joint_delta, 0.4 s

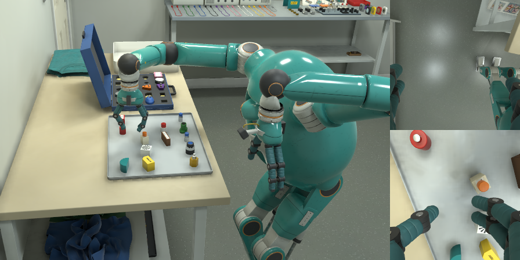R joints 102 49 -62 82 -91 100 73, 566 -134 86, -1 0 -100, -95 31 1, 41, tips 0 -30 146, 12 29 146, -12 29 147. L joints 73 129 -38 120 -56 90 -67, 325 425 211, 1 0 -100, 0 -100 0, 126, tips 0 75 145, 12 -74 147, -12 -74 147. Torso joints 418. Base. Camera 812 1285 827, -29 -84 -46, -95 31 4

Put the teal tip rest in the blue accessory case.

R566333473281470485465499i500500500m500500500 L500500500500501499500500 B500500500
